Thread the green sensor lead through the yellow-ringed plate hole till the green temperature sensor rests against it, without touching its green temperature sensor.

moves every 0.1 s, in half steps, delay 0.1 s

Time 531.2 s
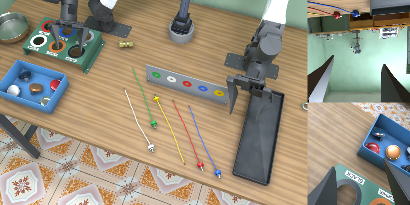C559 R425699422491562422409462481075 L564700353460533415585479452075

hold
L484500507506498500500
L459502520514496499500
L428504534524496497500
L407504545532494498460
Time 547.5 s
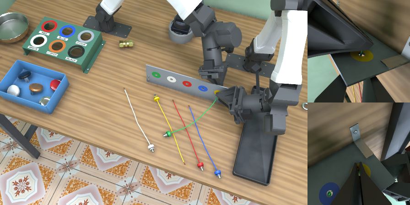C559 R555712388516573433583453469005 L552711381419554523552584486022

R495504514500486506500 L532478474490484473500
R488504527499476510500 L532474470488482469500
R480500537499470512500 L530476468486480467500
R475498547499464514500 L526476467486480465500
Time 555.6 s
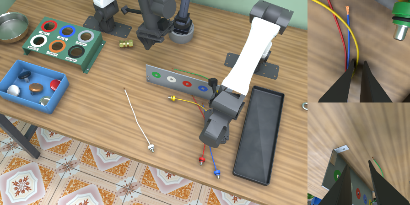C559 R495704429521595478562505579031 L547726365501599513600500495016

hold
L502518502502500500490
hold
L500518502
hold
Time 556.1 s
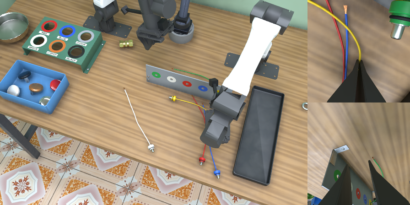C559 R495704429521595478562505579031 L547726365501599514600500495003

hold
hold
L498516502
hold
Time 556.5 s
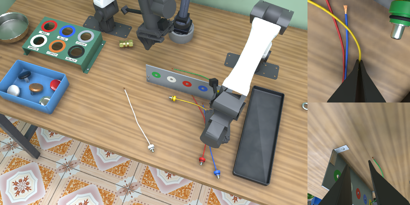C559 R495704429521595478562505579031 L547726365501599514600500495003

hold
L490494501498500504500
L478468503492500506500
L464440500485498509500
L450418497481498513500
L440412499479496515500
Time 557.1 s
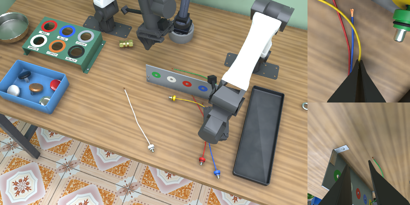C559 R495704429521595478562505579031 L544720366498600509600502496003

L436416506479496515500
L431428512481494517500
L427436514483492517500
L421444515483492517500
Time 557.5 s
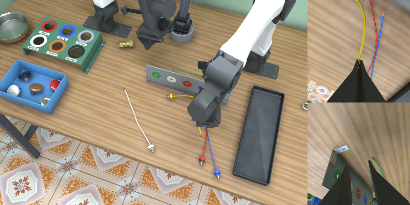C559 R495704429521595478562505579031 L531706367488599496599512498003

L415450519485492517500
L411458523487490517500
L408466525491488518500
L404474527495488518500
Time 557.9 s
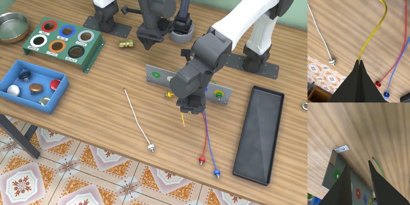C559 R495704429521595478562505579031 L516698371478597487597522502003

L404482527499488516500
L406490529503488514500
L410494531503488514500
L424498528503490512500
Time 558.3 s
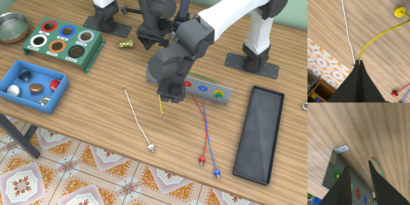C559 R495704429521595478562505579031 L501695375470594485595531509003

L441498521504492508500
L463498512
hold
L492500502
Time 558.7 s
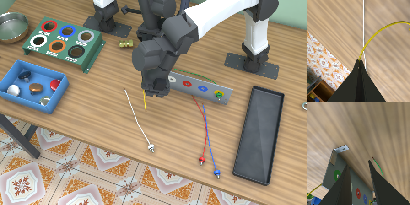C559 R495704429521595478562505579031 L489694380466593485592536514003

hold
hold
hold
hold
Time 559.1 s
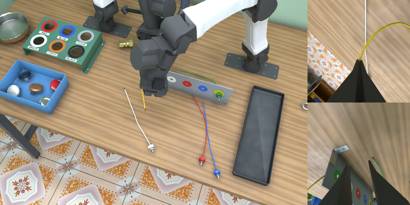C559 R495704429521595478562505579031 L489694380465593485592537514003

hold
hold
L513512481498496500500
L530524462498492500500
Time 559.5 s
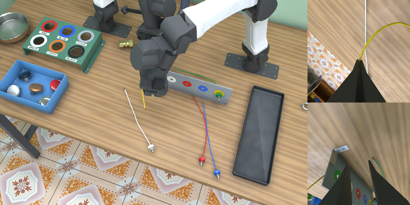C559 R495704429521595478562505579031 L489694379465593485592537514003

L543534448498490498500
L550538439496490496500
L552540439496492496500
L553544441496492496500
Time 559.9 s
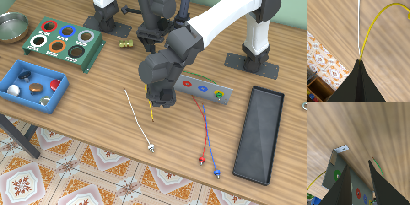C559 R495704429521595478562505579031 L496701370469593482592535519003

L553546443498492496500
L551546445498494494500
L549550447498496492500
L547560451500496492500
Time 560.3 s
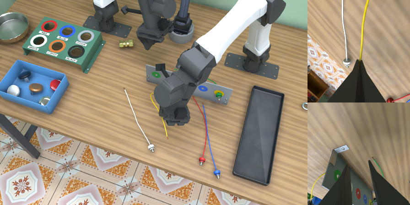C559 R495704429521595478562505579031 L506710359473594479592532523003

L545568452503496490500
L537566454505498490500
L526556459502500492500
L520542467502500494516
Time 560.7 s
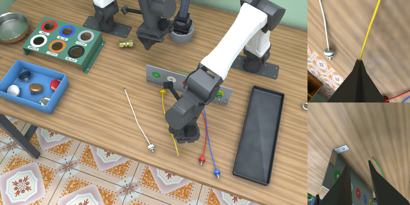C559 R495704429521595478562505579031 L513721350478596480593526526003

L509522476
hold
L498502494498500500500
L498502496
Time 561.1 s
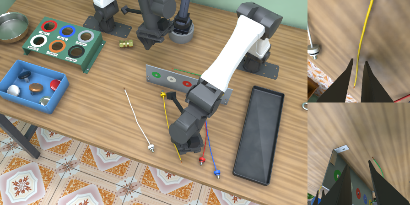C559 R495704429521595478562505579031 L515725347480596481593524526019

hold
hold
L498498498
L500480502506504496500
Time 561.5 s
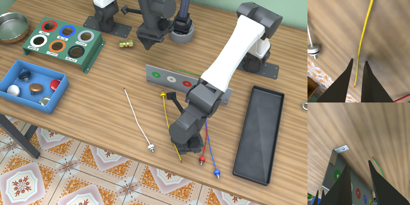C559 R495704429521595478562505579031 L515725347480596480593524526019

L509462511514510493500
L526460542521516489500
L550476573527520488500
L566494598531522486500
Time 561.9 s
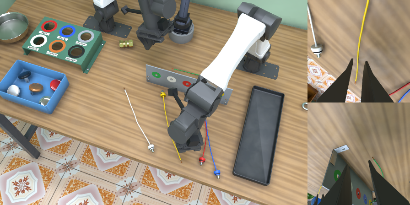C559 R495704429521595478562505579031 L518719352484598491596517521019

L570500604531522486500
L570502600529520488500
L565502590525518489500
L552502577521516491500
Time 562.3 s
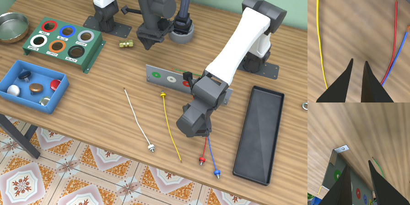C559 R495704429521595478562505579031 L531720370494599512599505510019

L539502556516512493500
L520502535
L509500519
hold
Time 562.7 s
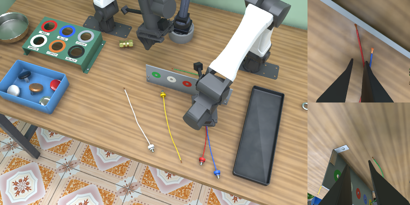C559 R495704429521595478562505579031 L537721379499598521600500504019

hold
L499508510
L499516516
L499520514
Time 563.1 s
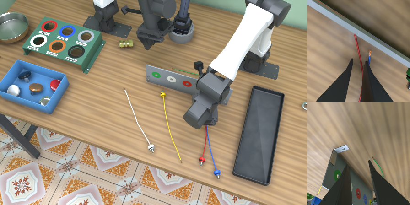C559 R495704429521595478562505579031 L538722380499598521600500504019

L498518508
L498514502
L498514502
L498516504
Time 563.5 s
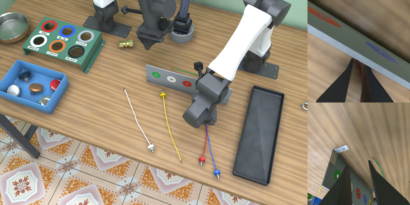C559 R495704429521595478562505579031 L538725381499598520600500503019

L498518504
L500518504
L500520504
hold
hold
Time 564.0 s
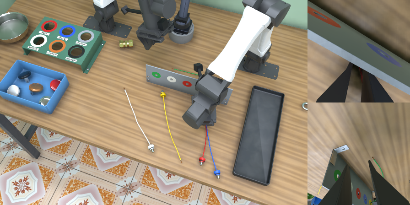C559 R495704429521595478562505579031 L537726381499598520600501503019

L500520504502500498487
hold
hold
L492518504
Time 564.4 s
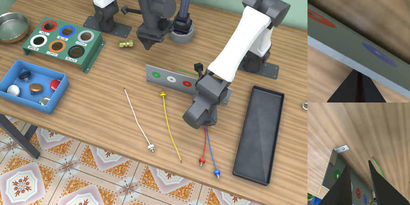C559 R495704429521595478562505579031 L538726381501598520600498503003

hold
hold
L492518504
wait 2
L478500499500496506500
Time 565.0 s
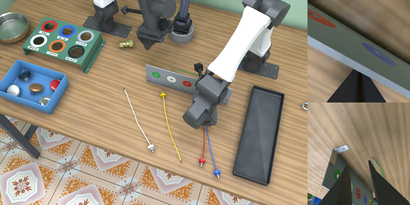C559 R495704429521595478562505579031 L538726381501598520600498503003

L462484496497490510500
L443476489493482514500
L433476482487474519500
L427484482483470521500
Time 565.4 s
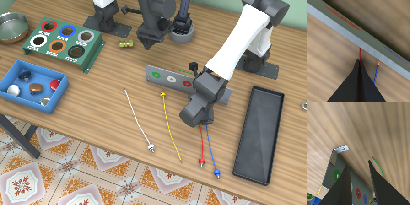C559 R495704429521595478562505579031 L532724381495598518599503510003

L429494484483472521500
L443508489487478515500
L460516494493486510516
L478512499496492504500
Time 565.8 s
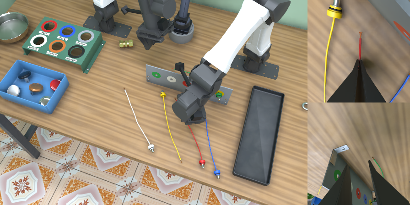C559 R495704429521595478562505579031 L520724378481598506595516526011

L490508501
hold
hold
hold
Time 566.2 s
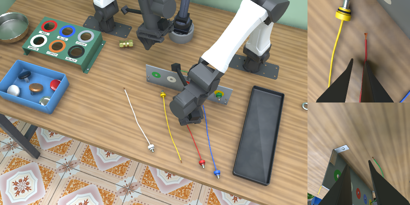C559 R495704429521595478562505579031 L519724378480598505595517527019

L502500500
L506480496502506496500
L516462493504512492500
L545462477505520488500
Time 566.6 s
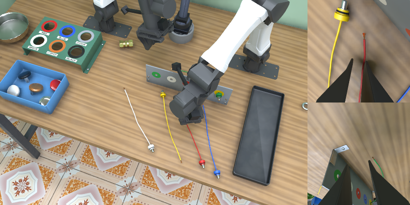C559 R495704429521595478562505579031 L520721377483598507596515524019

L578482462505524484500
L598502460507526482500
L596512461507524484500
L578510468505520488500
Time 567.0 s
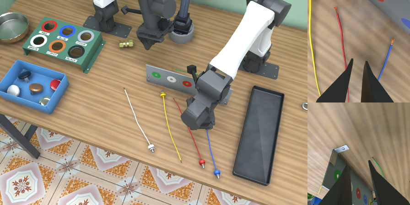C559 R495704429521595478562505579031 L536720371494599512599504509019

L558506473503516490500
L533502482
L515502491
hold
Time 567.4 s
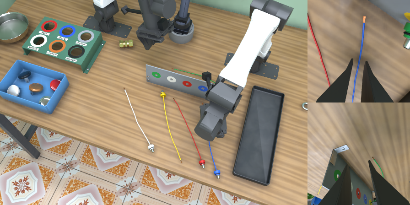C559 R495704429521595478562505579031 L543720367499599513600500503019

hold
L504510500
L506518498
L506522500
L504522500
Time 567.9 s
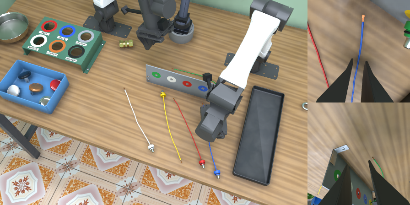C559 R495704429521595478562505579031 L543723367499599513600500503019

L502520502
L502518502
L504518500
L504518498
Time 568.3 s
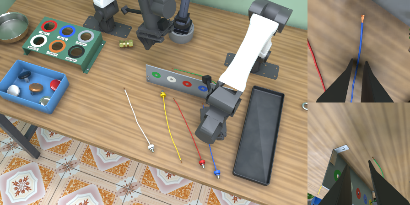C559 R495704429521595478562505579031 L543725367499599513600500503019

L502518500
L502516500
L502518500
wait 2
L502518500502502498487
L502516500
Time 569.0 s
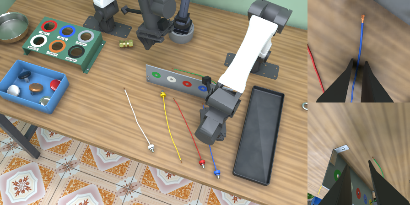C559 R495704429521595478562505579031 L543726367499599513600501502019

L500516498
hold
hold
L494516500
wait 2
L482500499498492508500
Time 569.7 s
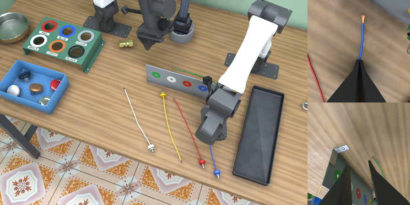C559 R495704429521595478562505579031 L544726367501599514600499502003

L470486496495486512500
L458480492491478518500
L453482487487476519500
L455492487487478517500
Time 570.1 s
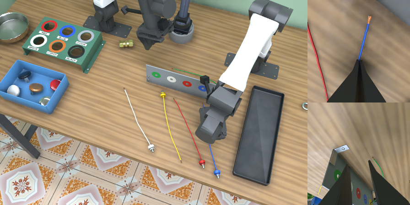C559 R495704429521595478562505579031 L541725367495599512599503510003

L465502490491482514519
L478506495496488508500
hold
hold
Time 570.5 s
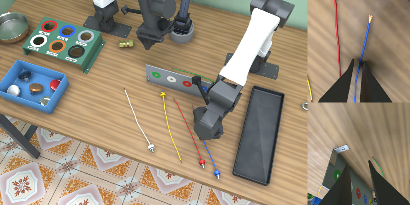C559 R495704429521595478562505579031 L534725365486599505597513521022

hold
hold
L498472500494504502500
L502444494488506499500
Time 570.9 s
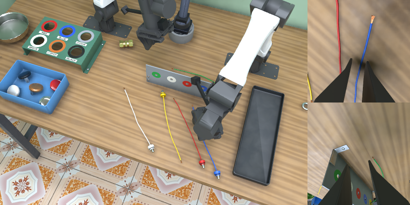C559 R495704429521595478562505579031 L534724365486599504597513521022

L521418479478512499500
L546410463472516498500
L569410454468520496500
L583416447468520494500
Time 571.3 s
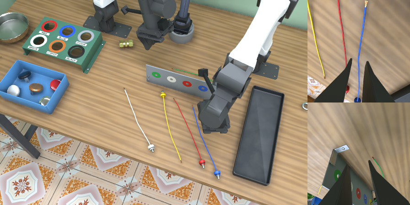C559 R495704429521595478562505579031 L541709359487599490598514510022

L587424449468518494500
L581430453472516496500
L566442464476514497500
L552454471482512497500
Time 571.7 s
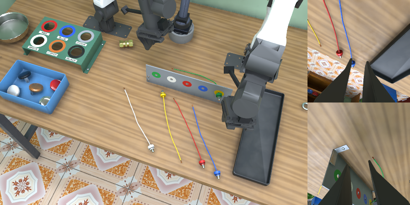C559 R495704429521595478562505579031 L556697350487596473599512497022

L533472484
hold
hold
L500494500498500500500
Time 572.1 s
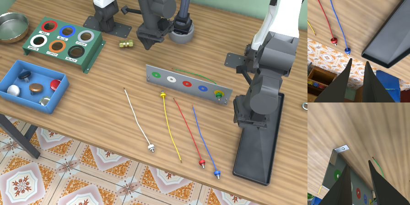C559 R495704429521595478562505579031 L560694348488595470599511494022

hold
hold
hold
hold
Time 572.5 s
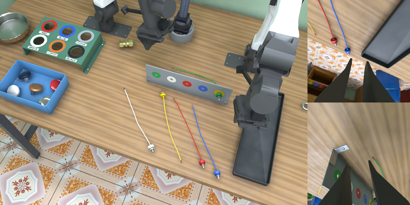C559 R495704429521595478562505579031 L559694348488595470599511494022

hold
hold
hold
hold
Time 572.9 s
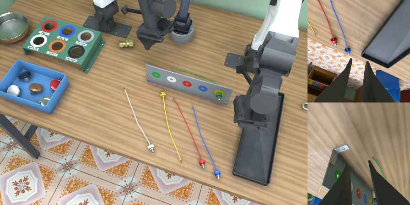C559 R495704429521595478562505579031 L559694348488595470599511494022

done
